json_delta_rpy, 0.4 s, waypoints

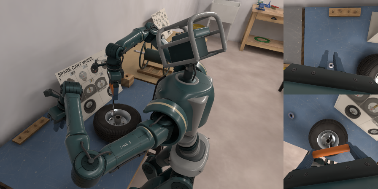R 353 54 243, 0 -1 -100, 66 -75 0, 100. L 445 335 192, 32 9 -94, -16 -98 -14, 17. Base. Camera -83 836 844, 29 -78 -56, -91 -40 10

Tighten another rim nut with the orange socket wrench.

{"right": {"position": {"x": -13.5, "y": 0.2, "z": 12.4}, "rotation": {"roll": 0.0, "pitch": 0.0, "yaw": 38.2}, "grip": 0.82}, "left": {"position": {"x": -0.1, "y": 0.0, "z": 0.0}}, "base": {"forward": 0.0, "left": 0.1, "turn_left": 0.0}}
